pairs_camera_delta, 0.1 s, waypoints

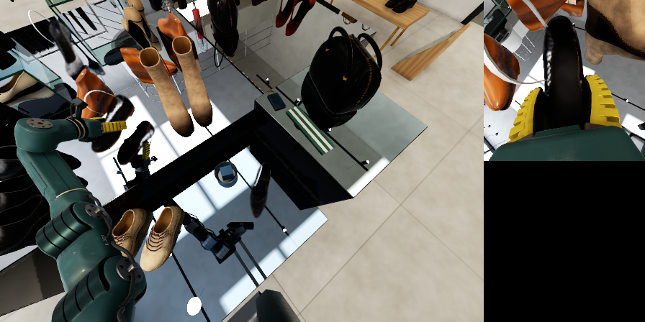R -508 -151 640, 11 -35 93, 98 17 -5, 70. Base. Camera 795, 0 -36 -93

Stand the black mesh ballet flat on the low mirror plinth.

position x=+44 y=+46 z=-44 rotation rx=+0.1 ry=+5.0 rz=+12.6 grip=-38 | base forward=+0 left=+0 turn_left=+0.0
